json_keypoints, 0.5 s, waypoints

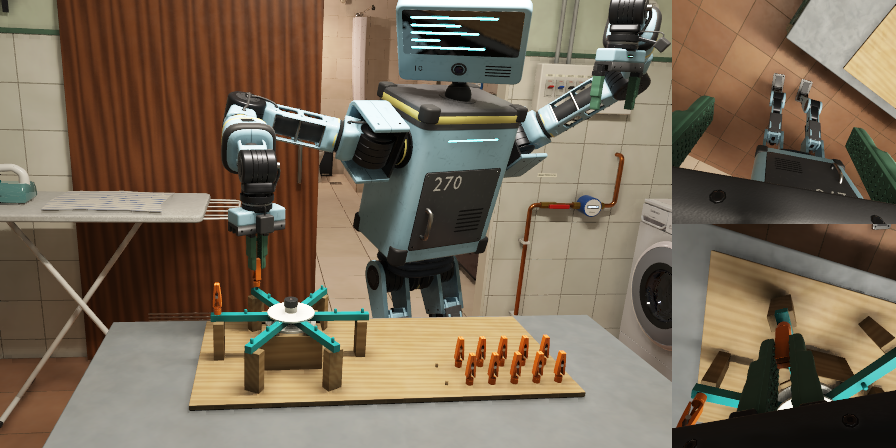R 199 -634 1024, -1 0 -100, -12 99 0, 11. L 404 154 1373, 0 0 -100, 0 -100 0, 110. Base. Camera 1293 -1052 1445, -84 47 -27, 47 88 4
{"right": {"points": [199.3, -634.5, 1144.4, 200.5, -649.6, 1024.4, 196.7, -619.1, 1024.5]}, "left": {"points": [403.8, 154.1, 1493.3, 404.1, 88.8, 1373.4, 403.8, 218.8, 1373.2]}, "base": [0.0, 0.0, 0.000]}

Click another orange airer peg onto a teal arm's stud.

{"right": {"points": [199.3, -634.0, 1129.6, 200.0, -643.7, 1009.5, 197.5, -623.9, 1009.6]}, "left": {"points": [403.9, 154.1, 1493.2, 404.2, 88.8, 1373.4, 403.9, 218.8, 1373.1]}, "base": [0.0, 0.1, 0.000]}
